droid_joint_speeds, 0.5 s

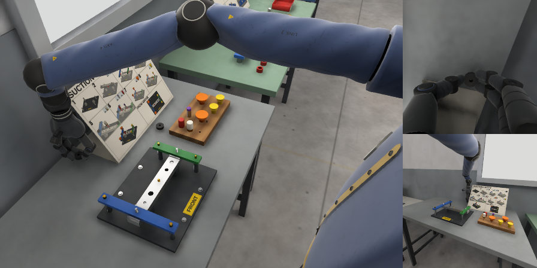R joints 93 -11 -121 43 -69 25 123, 954 164 49, 0 0 -100, 91 42 0, 20, tips 0 -22 175, 15 20 177, -15 21 177. Torso joints 757. Base. Camera 180 466 856, 43 -56 -71, -79 -61 0

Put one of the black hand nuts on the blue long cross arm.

[0.25, 0.14, -0.13, 0.68, 0.28, 0.00, -0.75, 0.97, 0.000, 0.000, 0.000, 0.000, 0.000, 0.000, 0.000, 0.000, 0.000, -0.003, 0.000, 0.000, 0.000]
